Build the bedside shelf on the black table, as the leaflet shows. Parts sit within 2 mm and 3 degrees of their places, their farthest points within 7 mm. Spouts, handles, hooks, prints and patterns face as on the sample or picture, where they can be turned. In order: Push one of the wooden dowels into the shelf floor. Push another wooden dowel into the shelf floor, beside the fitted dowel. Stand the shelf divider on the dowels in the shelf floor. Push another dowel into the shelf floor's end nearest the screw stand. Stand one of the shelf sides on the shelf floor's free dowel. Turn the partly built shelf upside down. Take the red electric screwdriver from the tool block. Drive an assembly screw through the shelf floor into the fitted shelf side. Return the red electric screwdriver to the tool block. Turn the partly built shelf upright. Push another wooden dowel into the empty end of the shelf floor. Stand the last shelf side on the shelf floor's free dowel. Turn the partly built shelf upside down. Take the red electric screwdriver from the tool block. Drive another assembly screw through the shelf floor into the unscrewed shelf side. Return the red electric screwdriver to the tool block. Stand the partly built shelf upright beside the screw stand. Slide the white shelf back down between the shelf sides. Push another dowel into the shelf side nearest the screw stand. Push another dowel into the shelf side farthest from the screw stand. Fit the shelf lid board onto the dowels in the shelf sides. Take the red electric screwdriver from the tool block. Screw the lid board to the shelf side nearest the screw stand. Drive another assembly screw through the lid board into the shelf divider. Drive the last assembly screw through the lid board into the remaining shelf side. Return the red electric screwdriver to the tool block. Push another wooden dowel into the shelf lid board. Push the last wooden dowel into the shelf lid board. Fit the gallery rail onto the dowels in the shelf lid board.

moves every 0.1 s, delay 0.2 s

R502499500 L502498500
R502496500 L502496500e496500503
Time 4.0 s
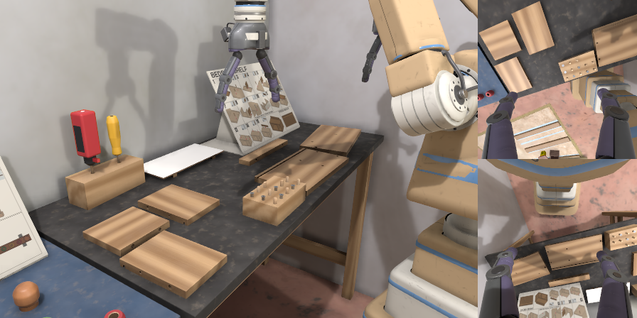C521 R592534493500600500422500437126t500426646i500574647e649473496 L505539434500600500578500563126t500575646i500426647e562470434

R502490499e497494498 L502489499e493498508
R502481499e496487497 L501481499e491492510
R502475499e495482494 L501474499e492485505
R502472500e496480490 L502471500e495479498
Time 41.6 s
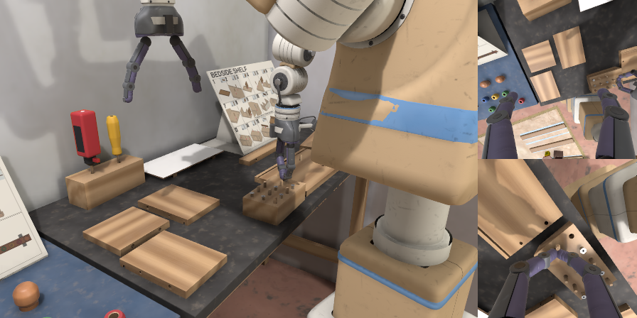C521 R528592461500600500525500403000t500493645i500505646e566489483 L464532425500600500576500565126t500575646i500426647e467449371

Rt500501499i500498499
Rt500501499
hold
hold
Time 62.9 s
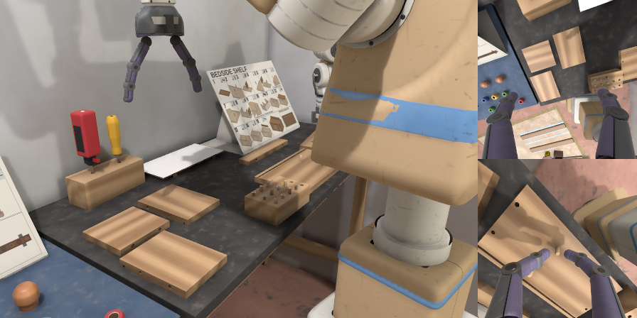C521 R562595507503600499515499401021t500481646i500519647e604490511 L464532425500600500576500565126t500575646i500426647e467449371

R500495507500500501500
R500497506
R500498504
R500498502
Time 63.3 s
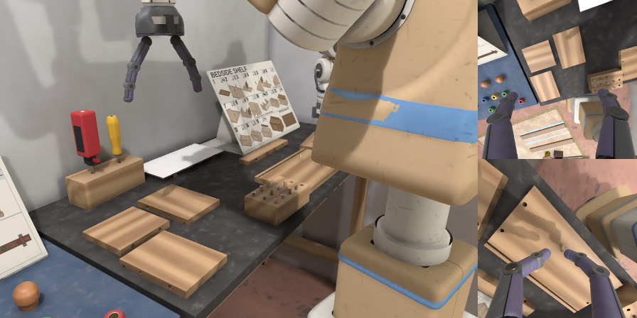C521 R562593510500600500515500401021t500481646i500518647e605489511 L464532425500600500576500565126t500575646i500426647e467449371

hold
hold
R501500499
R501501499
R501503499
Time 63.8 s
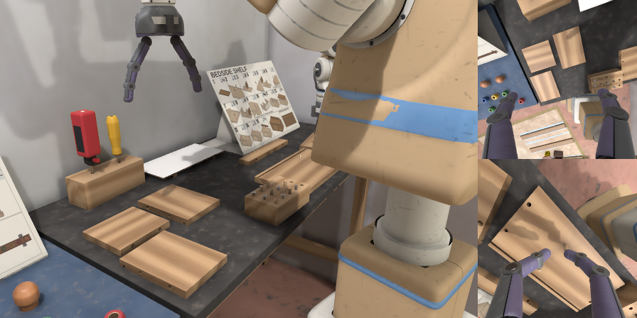C521 R562593511500600500515500401021t500481646i500518647e605489511 L464532425500600500576500565126t500575646i500426647e467449371

R501505499
R501507499
R501509500
R501511500
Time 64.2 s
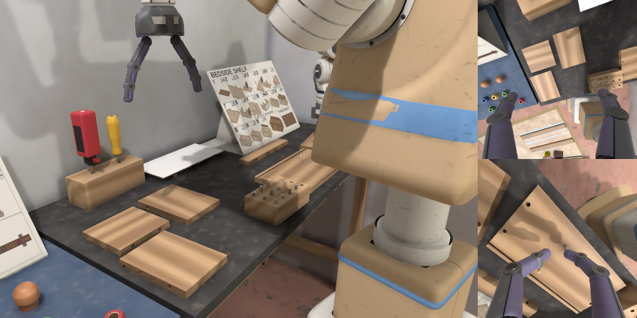C521 R562594511500600500515500401020t500481646i500518646e605491511 L464532425500600500576500565126t500575646i500426647e467449371

R501512500
R502512501e498513500
R502513502i500502503e500515500
hold
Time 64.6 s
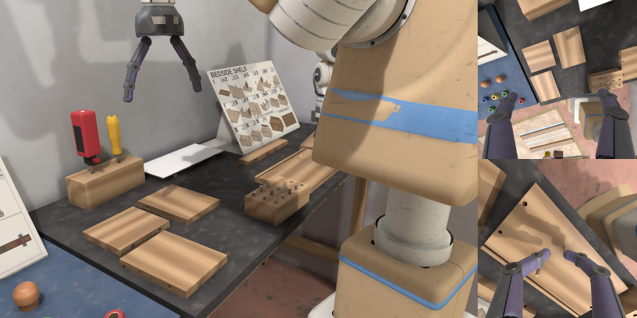C521 R562596510500600499515499401019t500481646i500516644e605493511 L464532425500600500576500565126t500575646i500426647e467449371

R502512503502501500500i500503506
Ri500504507
Ri500504508
hold
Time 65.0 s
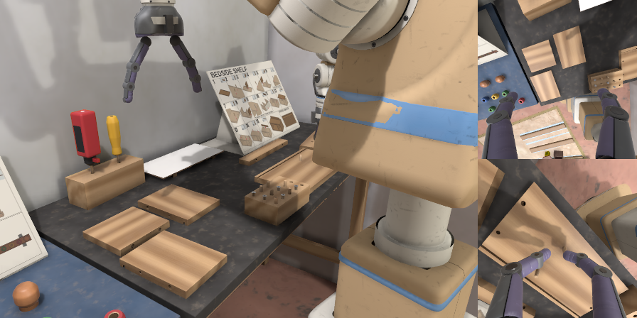C521 R562597510500600499515499401019t500481646i500517642e605494511 L464532425500600500576500565126t500575646i500426647e467449372

R502511502i500505508 L501499501t500498500i500501500
R502509502i500506508 L499503501500496500500t500490503i500515504
R501505503i500507508 L497509500500490500500t500498501i500503501
R501500502 L493518499500483500500t500486504i500522505
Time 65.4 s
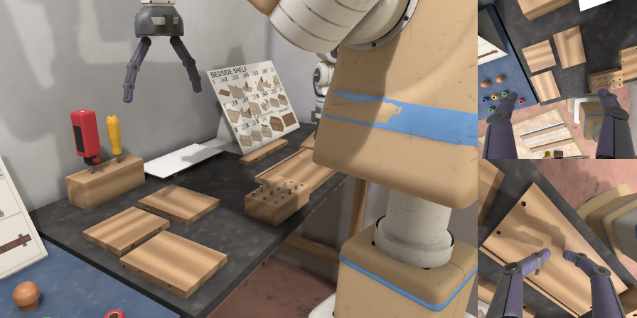C521 R562596510500600498515498401018t500481646i500516644e605494511 L464533425500600500575500566126t500573646i500427647e467450372

R501496501i500507506 L490527498500476500500t500504498i500494498
R501495499 L487534497500469501500
R501493498 L485538495500464501500i500488496
R502493497i500503500 L484540495501463501500
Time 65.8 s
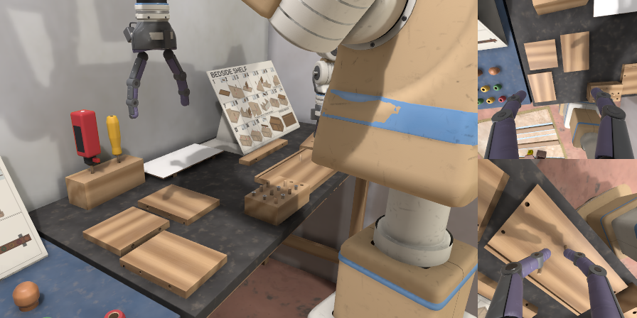C521 R562594512500600500514500401023t500481646i500520651e606492512 L459545425500600499548500588118t500569647i500434649e462457373

R501495498i500497496 L484541495501463501500
Ri500495495 L483542496500462500500
L483542496500461500500
L483542497500462501500
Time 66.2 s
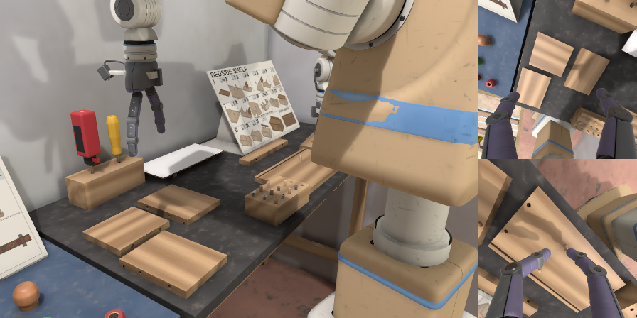C521 R562593511500600500514500401023t500481646i500521650e606491512 L453560424500600500502500600126t500572646i500429647e456470374

Ri500500499 L483542496501462501500
L484540496501463501500e497530507
R501498499 L485538497500465501500
L487531498500471501500
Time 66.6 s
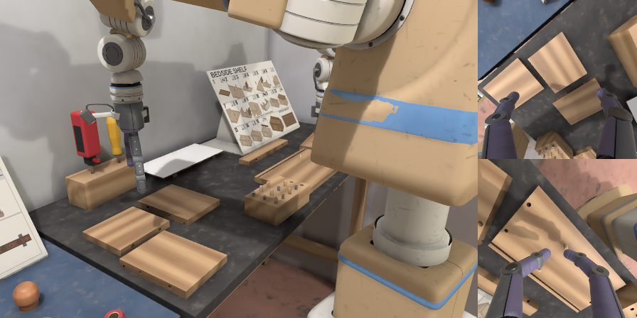C521 R562593511500600500514500401020t500481646i500518647e606491512 L445579422501600500448501585126t500573646i500428647e453484375

L491524497501478501500
L495514498501486501500
L498507499500493501500
hold
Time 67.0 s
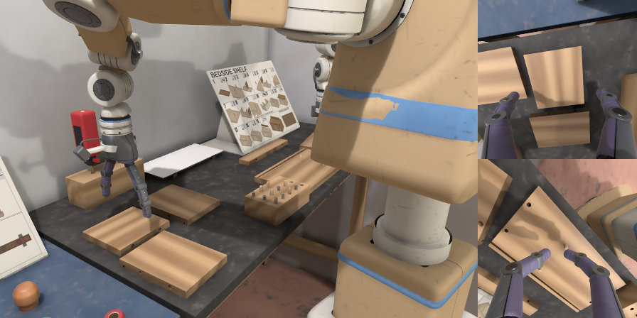C521 R562593511500600500514500401020t500481646i500518647e606491512 L440591422500600500419500559126t500573646i500428647e453492377

hold
L501498499501500500500
hold
R501499499
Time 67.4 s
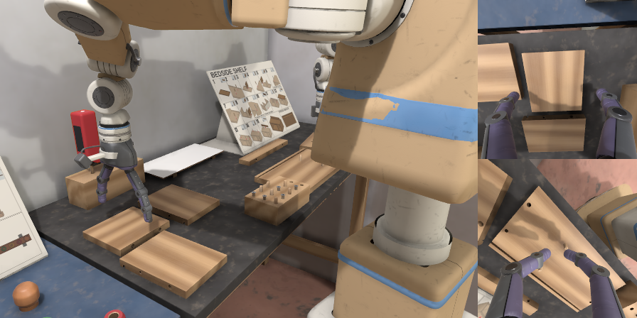C521 R562593511500600500514500401020t500481646i500518647e606491512 L439593422500600500417500556126t500573646i500428647e453493377

hold
hold
L500499498
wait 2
R502499500 L501498499
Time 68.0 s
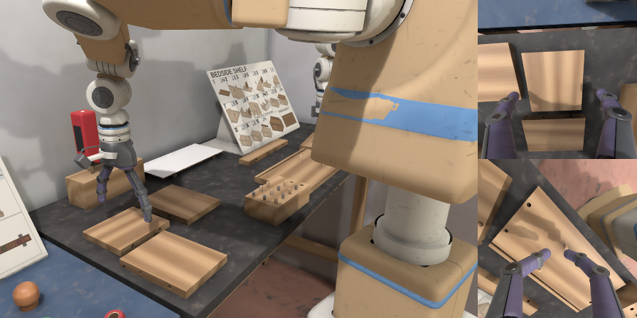C521 R562593511500600500514500401020t500481646i500518647e606491512 L439593421500600500417500556126t500573646i500428647e453493377

hold
R501499499
L501501499
L501504499
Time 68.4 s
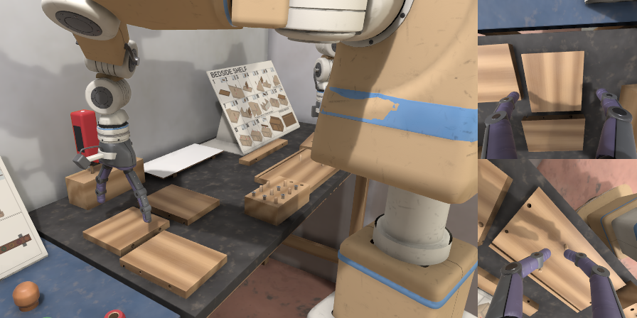C521 R562593511500600500514500401020t500481646i500518647e606491512 L439592421500600500417500556126t500573646i500428647e453493377

L502509498
L502514498
L502517498
L502517499
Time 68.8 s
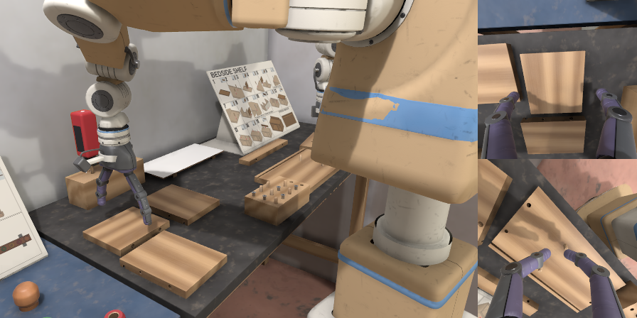C521 R562593511500600500514500401020t500481646i500518647e606491512 L439596421500600500417500556126t500573646i500428647e453496377

L502514499t500494500i500505500
L502509498
L501504499t500495500i500505500
L501501499t500497500i500499500
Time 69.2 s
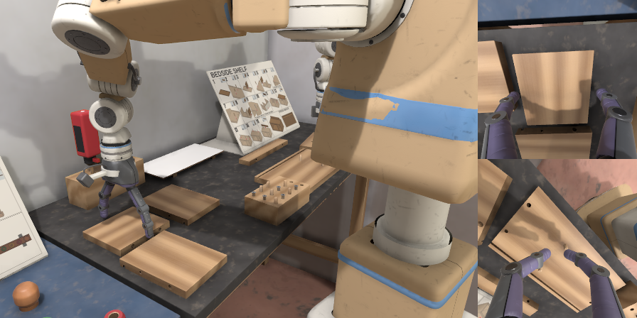C521 R562593511500600500514500401020t500481646i500518647e606491512 L440603421500600500417500556122t500569646i500431647e454500379

Lt500497500
Lt500499500i500501500
Lt500497501i500512502
Lt500490503i500522503
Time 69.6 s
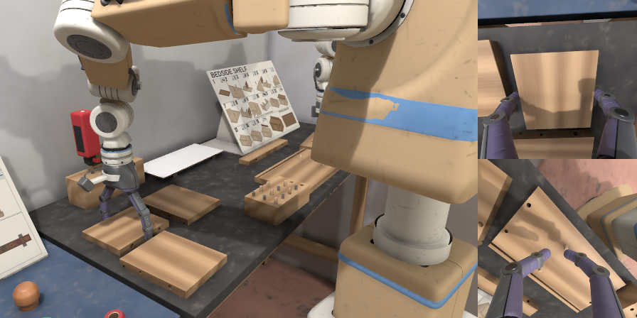C521 R562593511500600500514500401020t500481646i500518647e606491512 L439604421500600500417500556117t500565646i500431647e454500379

Lt500484503i500527503
Lt500483503i500524503
Lt500482502i500525502
hold
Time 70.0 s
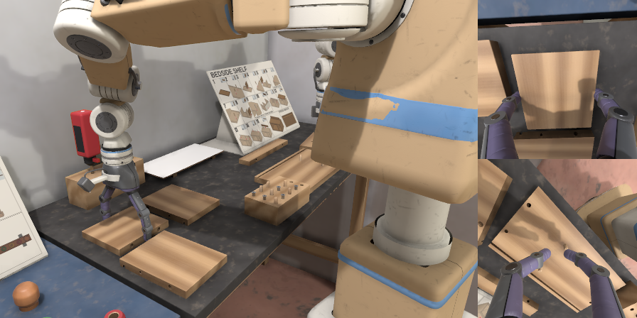C521 R562593511500600500514500401020t500481646i500518647e606491512 L439604421500600500417500556112t500564647i500436647e454500379

R499496499t500489500i500511500 L501497499
R496491497498501500500 L501494499i500526502
R491482494496502500500 L501489499
R486472491494503500500 L501483499
R480462488492504500500 L503478501
R474454486489505500500 L508474504502502500500
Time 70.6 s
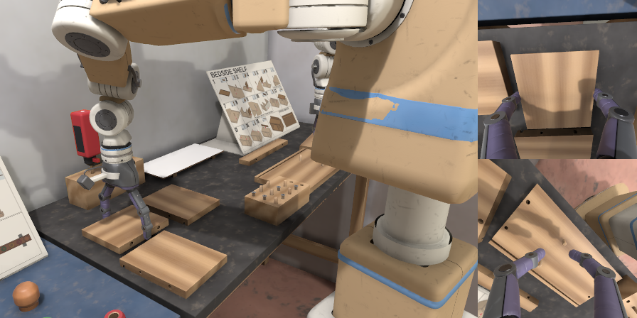C521 R559588510500600496512496401041t500471646i500528647e605488511 L440601421500600500417500556112t500564647i500436647e453498378

R472449484488506500500 L516473509506505501500
R472449483488505500500 L525477514510509501500
R472449483488505500500 L534480521513513501500
R470448483488506499500e469474477 L543481528517516501500e497493489
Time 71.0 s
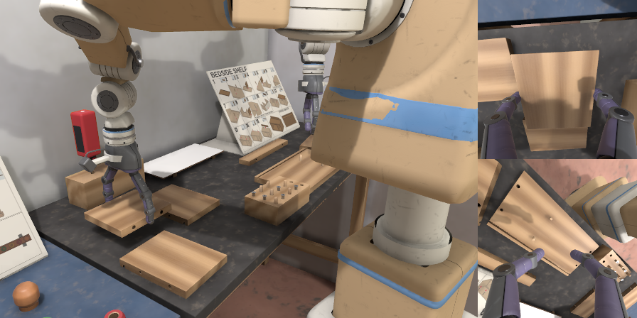C521 R548569503499598482505482402042t500470646i500529647e598479508 L444592424499600506420495560112t500564647i500436647e451492373

R472450484488505499500e467472472 L548483532519517502500e498497493
R476456486489504499500e470478472 L550484532520517503500e499502497
R481466487492504500500 L550484532520517504500e500506501
R487478490494503500500 L550484533521517506500e501509505
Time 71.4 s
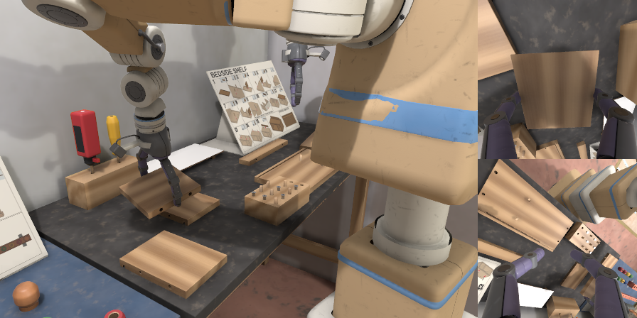C521 R535548497498594465498465406042t500470646i500529647e587468498 L461584437500595530436476573112t500564647i500436647e450490369

R493489492496502500500e488500491 L550484533521517507500e503512511
R498499494 L550485533520516508500e505515515
R501504495499500500500 L549485533521515509500e507519517
R503507496 L550485533521514511500e509522521
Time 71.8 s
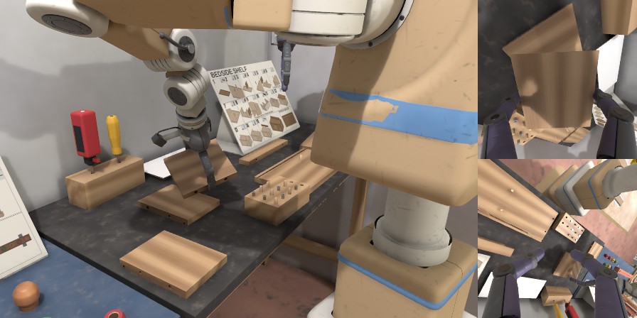C521 R529540493497591459494458409042t500470646i500529647e582466493 L482578451502583556458449575112t500564647i500435647e451494373

R503506496 L549485532521513512500e512525523
R502506496 L550486533521512512500e516530525
R502505496 L546487531520511512500e519530525
R502505496 L540488527518509511500e521525525
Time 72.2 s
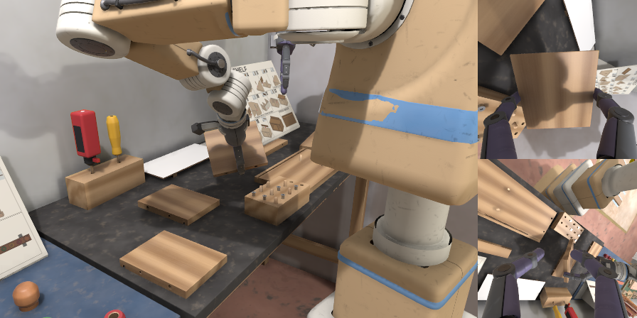C521 R529543491497591458494458410042t500470646i500529647e583468494 L502572466504563577483424563112t500564647i500435647e457504383

R502504497 L531490521515507509500e519520520
R502502497 L520493514510504506500e514514514
R501500497 L510496507506502503500e508507508
L505498502
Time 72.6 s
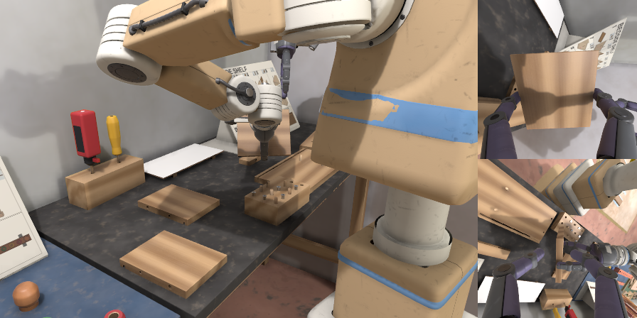C521 R529545491497591458494458410042t500470646i500529647e583469495 L517567477505545589501411545112t500564647i500435647e464512392

hold
hold
hold
hold
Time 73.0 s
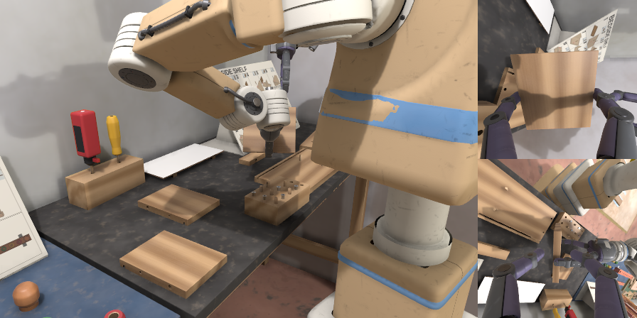C521 R529545490497591458494458410042t500470646i500529647e583470495 L519567478506542590503409542112t500564647i500435647e465513393

R502499498
R502499497 L500499499
hold
R502499498 L501499499
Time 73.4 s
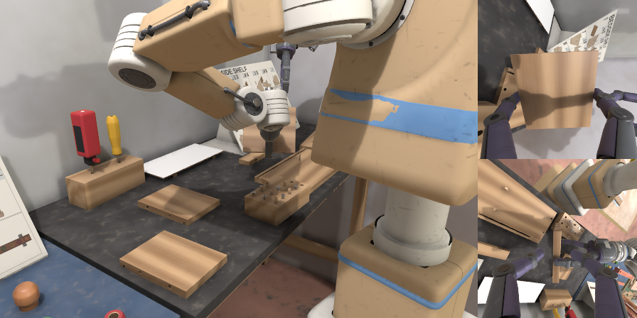C521 R529545490497591458494458410042t500470646i500529647e583470496 L519567478506542590503409542112t500564647i500435647e465513393

hold
hold
R501503497
R501507495
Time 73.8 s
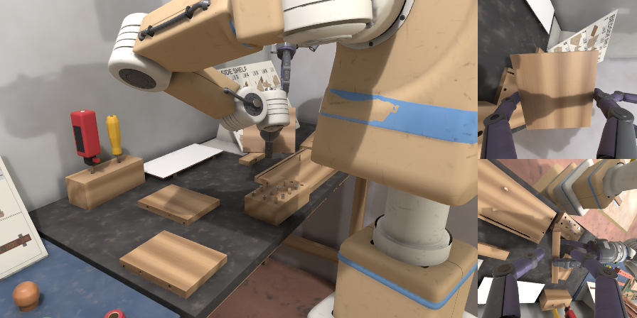C521 R529545490497591458494458410042t500470646i500529647e583470496 L519567479506542590503409542112t500564647i500435647e465513393

R501513492 Lt500484502i500528503
R501518490
R500523488
R500526486
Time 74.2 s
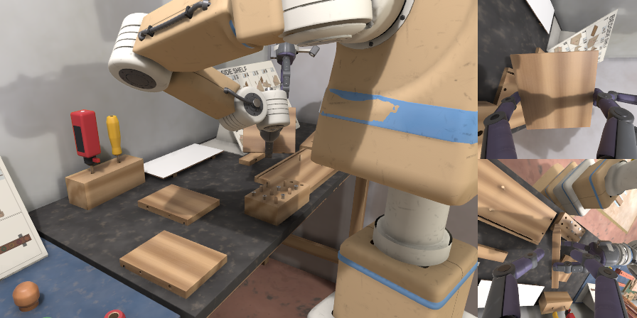C521 R529551488497591458494458410042t500470646i500529647e584473498 L519567479506542590503409542112t500564647i500435647e465513393

R500526486
R500527486
R500527486
R501527486
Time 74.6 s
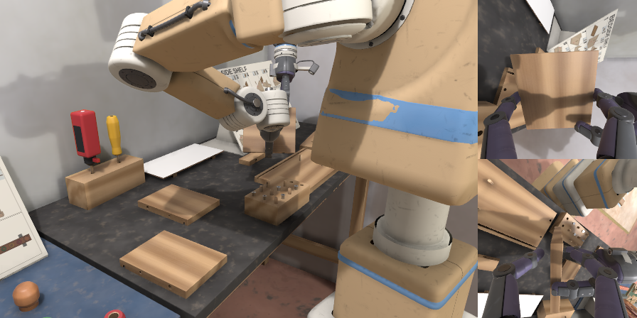C521 R529562482497591458494458410042t500470646i500529647e584481500 L519567479506542590503409542112t500564647i500435647e465513393

R501524487
R500519489t500505500i500495500
R500514491
R501509494t500505500i500495500
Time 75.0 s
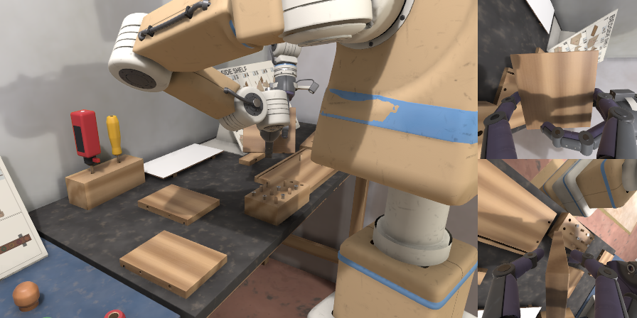C521 R528574477497591458494458410038t500473646i500527647e583488500 L519567479506542590503409542112t500564647i500435647e465513393

R502504497t500505500i500495500
R501501498t500505500i500495500
Rt500505500i500495500
Rt500505500i500495500
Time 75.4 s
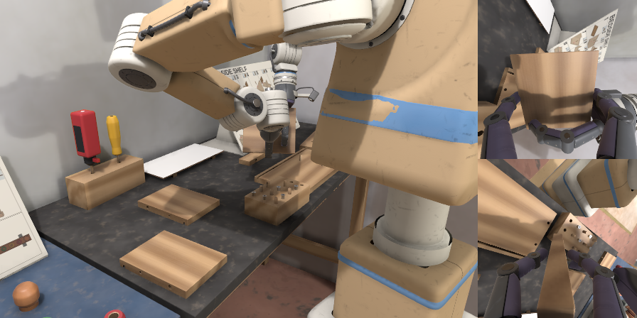C521 R528576476497591458494458410028t500478646i500522647e583490500 L519567478506542590503409542112t500563647i500435647e465513393

Rt500505500i500495500
Rt500505500i500495500
Rt500505500i500495500
Rt500502500i500495500
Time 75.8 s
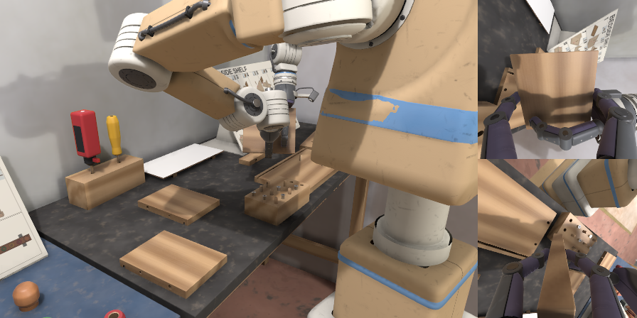C521 R528576476497591458494458410015t500485646i500516647e583490500 L519567478506542590503409542112t500563647i500435647e465513393

Ri500499500
Rt500515493i500478489
Rt500530483i500459473
Rt500538473i500450457 Lt500489502i500522503
Rt500537474i500451458 Lt500496501i500507502
Rt500537474i500450458 L501498498t500501500i500499500
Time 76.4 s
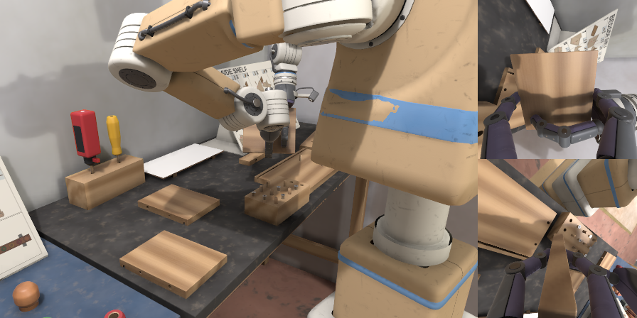C521 R528576476497591458494458410009t500488645i500513646e583490500 L519567479506542590503409542112t500564647i500435647e465513393

L500498497t500503500i500497500
L500498497t500505500i500496500
L500498495t500510499i500494500
L500496491i500494500
L500492482i500497500e492500489
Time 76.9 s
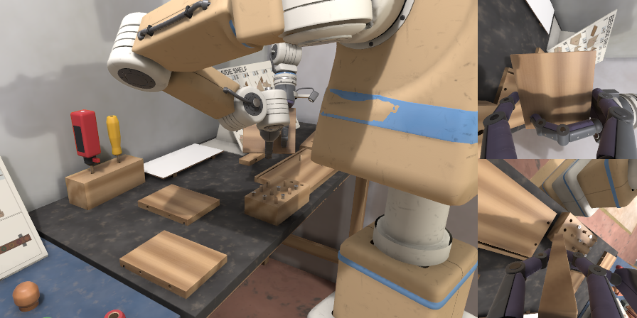C521 R528576476497591458494458410009t500488645i500513646e582490500 L519567478506542590503409542124t500570647i500429646e465513392

L499488475t500501500e488506480
L499486472e488507478
L499487473i500501500e489509477
L499490479e493510481
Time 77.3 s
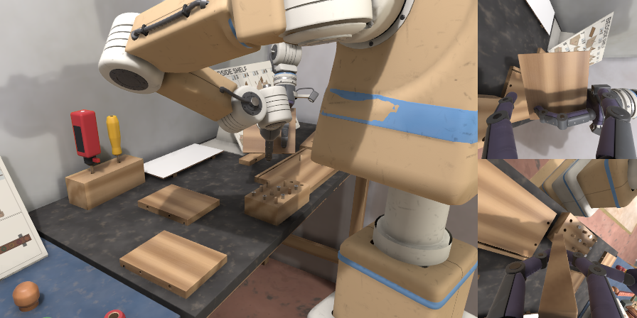C521 R528576476497591458494458410009t500488645i500513646e582490500 L518563470506542590503409542126t500575646i500425646e461514386

L500494486e495509485
L501496494e498505492
hold
hold
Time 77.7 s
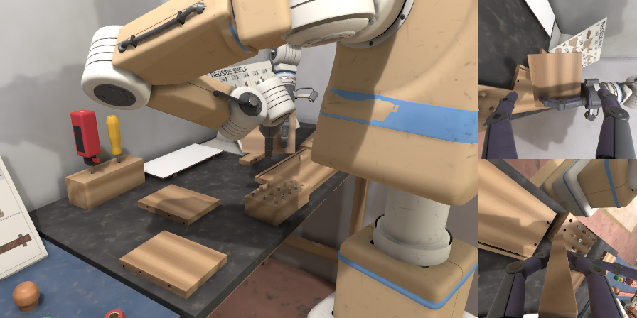C521 R528576476497591458494458410009t500488645i500513646e582490500 L517560463506543590503409542126t500574646i500426646e459518380

hold
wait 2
L502499498
L503499497
hold
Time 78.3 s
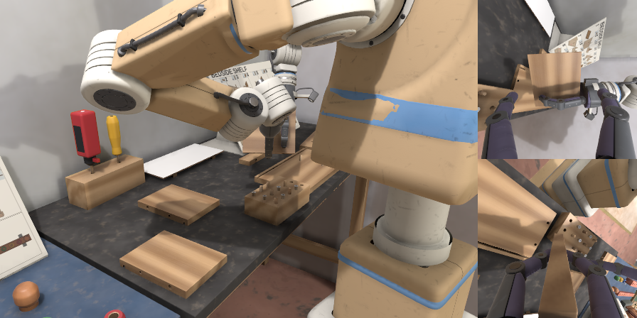C521 R528576476497591458494458410009t500488645i500513646e582490500 L517560463506542590503409542126t500574646i500426646e459519380

hold
hold
R507499504502502499500 L500499498496501500500t500488500i500512500
R512501508504504498500 L498498497492502501500
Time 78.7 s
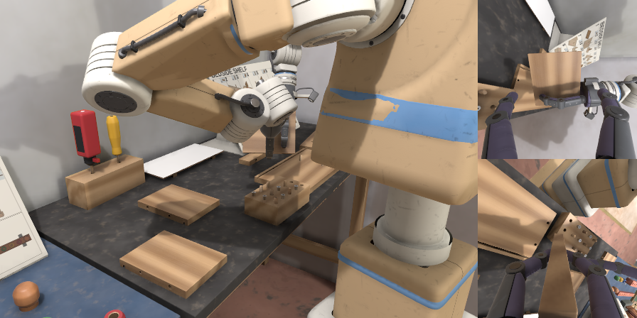C521 R528576476497591458494458410009t500488645i500513646e582490500 L518560462506542590503409542126t500574646i500426646e459519380

R516502512506506498500 L495498496488501501500t500489500i500512500e495434520
R518503513506507498500 L492499495485501501500t500493500i500511500e505428525
R520502515507508497500 L488499495484500502500t500494500i500512500
R524503518508510497500 L485499495480500503500t500495500i500512500
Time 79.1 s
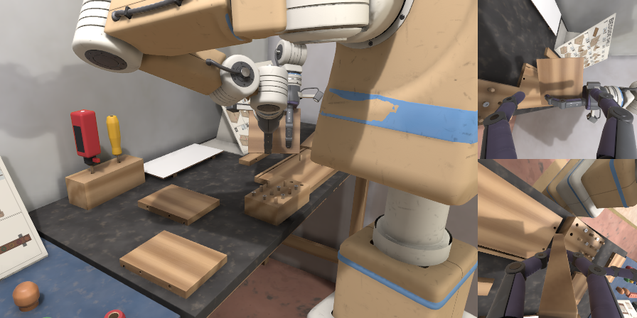C521 R534577481497593464485464408009t500488645i500513646e587490503 L516559461508554584505416554103t500561646i500441647e458497386

R533506526512514496500 L479498493471500504500t500494500i500511500
R542510533515518495500 L475497492463500504500t500493500i500512500
R545512536516520495500e530497512 L474497491460500504500t500492500i500512500
R541512533515519496500 L476496491461500503500t500492500i500512500
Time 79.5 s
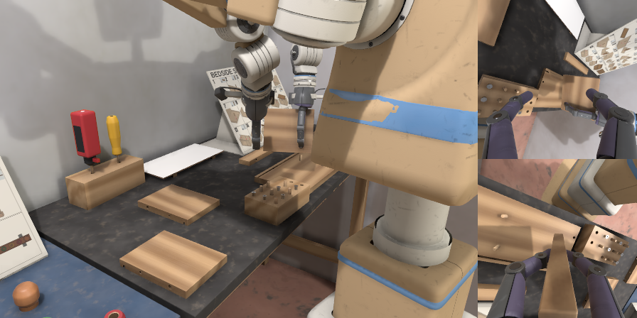C521 R547581492497598481465481408009t500488645i500513646e598490509 L508560459505581558508442581082t500553647i500455647e465474392

R534511527513515497500 L479496492464501503500t500492500i500512500
R526511520510511497500 L482497493470501502500t500492500i500512500
R515507512506507498500 L488497495478501501500t500492500i500512500
R508504505503504499500 L492498496486501501500t500489500i500512500
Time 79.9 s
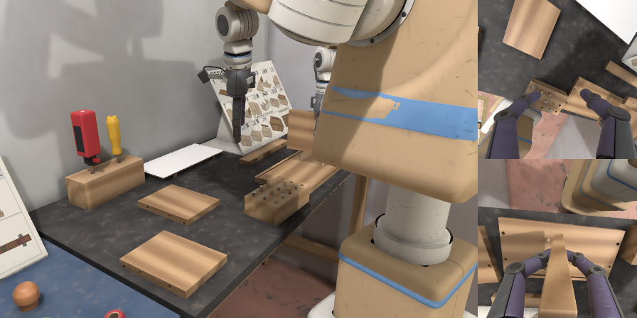C521 R561587505500600499445499417009t500488645i500513646e608490512 L498560454502599511510489599058t500543647i500469647e476466401

Lt500488500i500506500
Lt500488500i500506500
L500499498500500500500t500487500i500504500
Lt500498499i500503499
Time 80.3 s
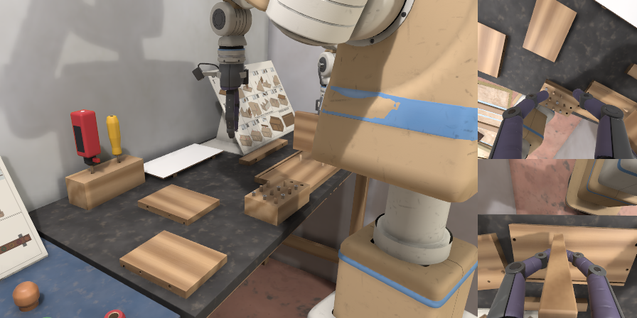C521 R564588507501600501442502419009t500488645i500513646e609491512 L496560453501600499511501599032t500528647i500479647e482467405

Lt500494498i500511497
Lt500497499i500502499
Lt500491498i500509497
R499497499 L499498498t500488497i500513495
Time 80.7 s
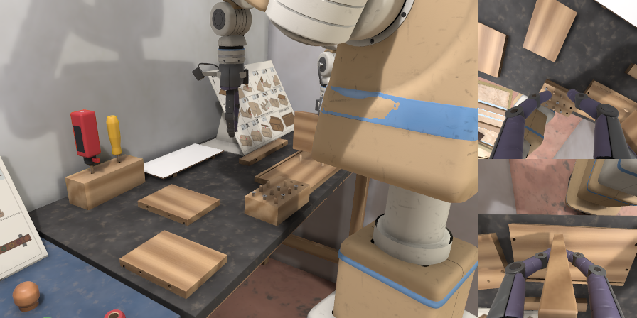C521 R564588507501600501442502419009t500488645i500513646e609491512 L496560454501600498511501599019t500522645i500486645e482467405

R498497499 Lt500500501i500497501
Lt500502502i500492503
hold
L500499498i500494502
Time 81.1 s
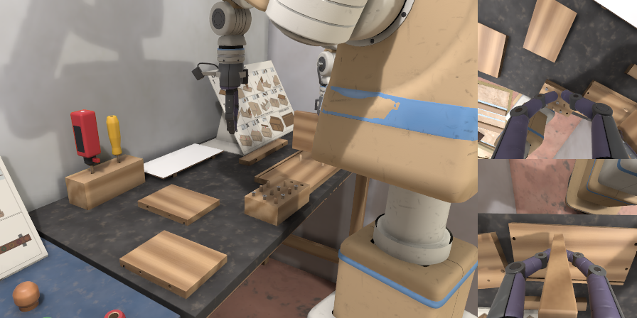C521 R563588507501600501442502419009t500488645i500513646e608491512 L496560454501600498511501599013t500517645i500488645e482466405

hold
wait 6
R500500499
R499502498501500501500
R499504498
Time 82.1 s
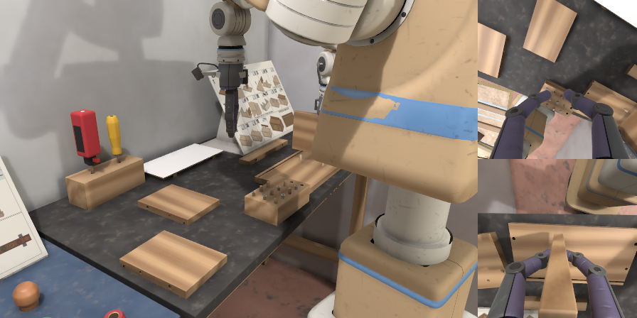C521 R563588507501600501442502419009t500488645i500513646e608491512 L496560454501600498511501599019t500518646i500482647e482466405

R499505498
R499505499501499500500
R500505499
R500504499
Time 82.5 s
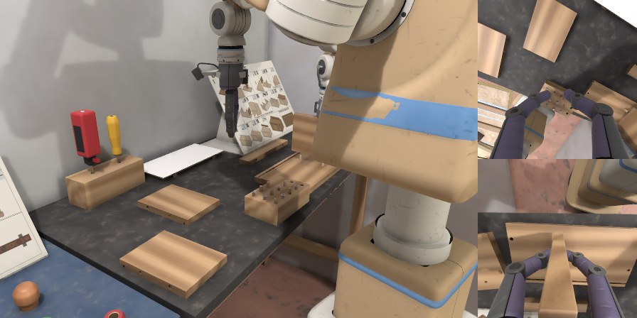C521 R563591507500600502442502419009t500488645i500513646e607493512 L496560454501600498511501599019t500518646i500482647e482467405

R500503498
R500502498
hold
R500500499
